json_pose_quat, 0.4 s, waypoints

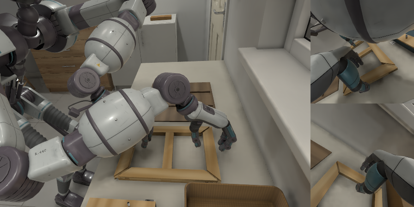R 892 -166 49, 0 0 -100, 99 16 0, 54, tips 21 21 153, 30 95 155, 6 96 155. L 631 -215 49, 0 1 -100, -98 -18 0, 73, tips 21 -11 154, 29 -104 155, 6 -105 155. Camera 902 -680 548, -28 78 -55, 96 28 -9
{"right": {"position": [0.892, -0.166, 0.049], "rotation": [0.001, 0.647, 0.763, 0.001], "gripper": 0.054, "thumb": [0.021, 0.021, 0.153], "index": [0.030, 0.095, 0.155], "middle": [0.006, 0.096, 0.155]}, "left": {"position": [0.631, -0.215, 0.049], "rotation": [0.003, -0.767, 0.641, 0.001], "gripper": 0.073, "thumb": [0.021, -0.011, 0.154], "index": [0.029, -0.104, 0.155], "middle": [0.006, -0.105, 0.155]}}

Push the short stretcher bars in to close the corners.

{"right": {"position": [0.891, -0.166, 0.047], "rotation": [0.006, 0.647, 0.763, -0.003], "thumb": [0.022, 0.020, 0.153]}, "left": {"position": [0.630, -0.215, 0.046], "thumb": [0.022, -0.012, 0.153]}}
